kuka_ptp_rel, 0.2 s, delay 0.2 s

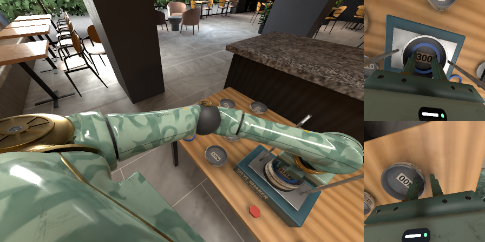R joints 85 89 -110 85 -105 64 83, 346 -604 27, -1 0 -100, -97 26 1, 28. L joints 83 -11 -83 66 88 -102 -86, 522 -137 128, 25 -8 -97, -25 -97 1, 37. Torso joints 261. Base. Camera 159 50 574, 51 43 -74, 64 -77 0

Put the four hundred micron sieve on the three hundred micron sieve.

R: PTP_REL {A1 0.20, A2 0.18, A3 0.26, A4 0.17, A5 -0.30, A6 0.55, A7 -0.15}
R: GRIP(0.0)
L: PTP_REL {A1 0.21, A2 0.15, A3 0.12, A4 0.33, A5 0.40, A6 -0.39, A7 0.25}
L: GRIP(30.2)
